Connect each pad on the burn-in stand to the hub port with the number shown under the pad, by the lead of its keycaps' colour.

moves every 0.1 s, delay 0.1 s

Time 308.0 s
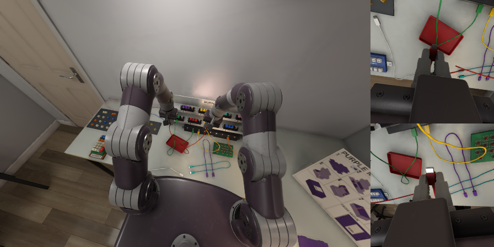C553 R533666369479597511594523476015e549560316 L480667376502600506597500476011e471554330

R501525502
R502538505501499500500 L501499499
R502545506
R502550506502499500500
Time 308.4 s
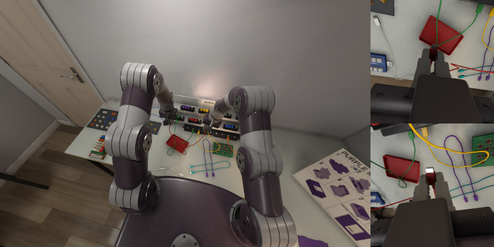C553 R533676371479597510594523476015e549567321 L480667376502600507597500476011e471554330

R502551506
R502549507502500501500
R502548508502500501500
R502540510
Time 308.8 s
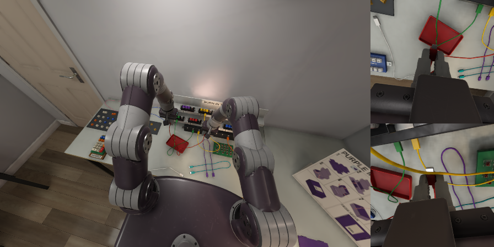C553 R534698374478597511594524477015e549585328 L480667375502600507597500476011e471554330

R503532511
R503521510
R502512508
R502504505
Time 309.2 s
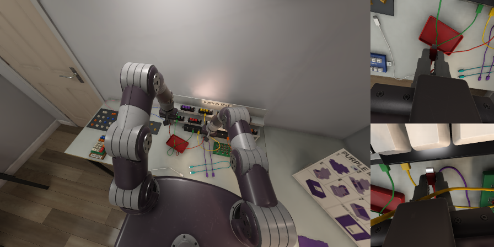C553 R535712378478597512594524478015e550600331 L480667375502600506597500476011e471554330

R501500501
hold
hold
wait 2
R501500502
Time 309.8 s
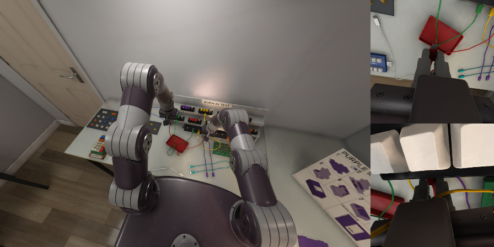C553 R535713380478597512594524478015e550602331 L480667375502600506597500476011e471554330

R501500504
R501499505
R501499504
R502499503
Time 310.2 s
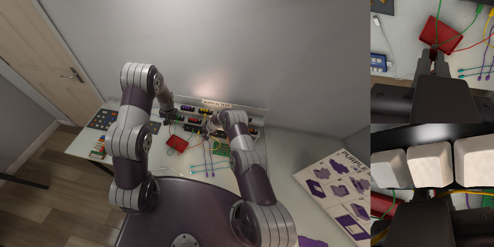C553 R535714382478597512594524478015e550604331 L480667375502600506597500476011e471554330

R502499503
R501500502
R501500503
R501500504
